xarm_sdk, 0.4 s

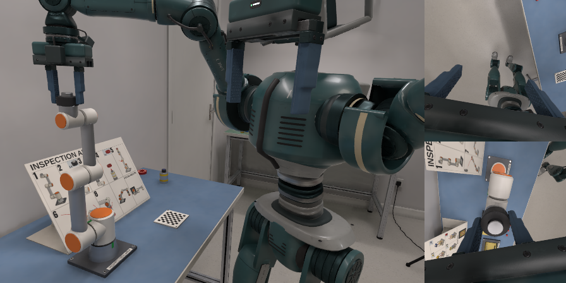R 534 -258 1280, 0 -1 -100, -85 52 0, 44. L 350 193 1322, 0 0 -100, 0 -100 0, 110. Base. Camera 593 444 1348, -54 -81 -25, -84 55 4
right.set_servo_cartesian([534.1, -258.1, 1280.1, -179.8, -0.4, -121.6])
right.set_gripper_position(344)
left.set_servo_cartesian([350.1, 192.7, 1322.0, 180.0, -0.1, 0.0])
left.set_gripper_position(850)
base.move(0.0, 0.0, 0.0)

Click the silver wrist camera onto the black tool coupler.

right.set_servo_cartesian([534.9, -257.8, 1279.3, -179.9, -0.2, -121.8])
right.set_gripper_position(498)
left.set_servo_cartesian([350.4, 192.9, 1321.8, 180.0, -0.1, 0.0])
